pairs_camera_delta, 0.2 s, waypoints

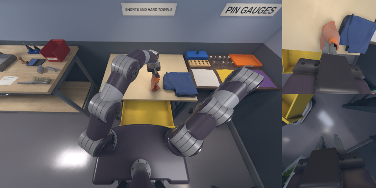R 417 202 800, 0 55 84, 55 -70 46, 35. L 110 -174 778, 18 23 96, 98 -10 -16, 5. Base. Head 0 58. Camera 1592, 0 -53 -85

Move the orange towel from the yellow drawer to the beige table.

R: position x=+0 y=+0 z=+0 rotation rx=+0.1 ry=+0.0 rz=+0.0 | L: position x=-27 y=+12 z=+21 rotation rx=-3.1 ry=-1.5 rz=+1.5 grip=-5 | base forward=+0 left=+0 turn_left=+0.0
